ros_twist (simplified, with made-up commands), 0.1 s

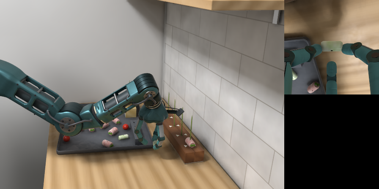R 613 -75 61, -4 5 -100, -67 -75 -1, 34, tips 0 -28 152, 25 14 153, -17 10 150. Base. Camera 355 -980 587, 22 91 -35, 97 -24 1

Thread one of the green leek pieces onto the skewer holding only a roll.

twist: {linear: {x: 0.017, y: -0.005, z: -0.011}, angular: {x: 0.19, y: 0.46, z: -0.60}}
gripper: {position: 0.019}
thumb: {thumb_x: 0.000, thumb_y: 0.000, thumb_z: 0.000}
index: {index_x: 0.000, index_y: 0.000, index_z: 0.000}
middle: {middle_x: 0.000, middle_y: 0.000, middle_z: 0.000}
cmd_vel: {linear: {x: 0.000, y: 0.000}, angular: {z: 0.00}}
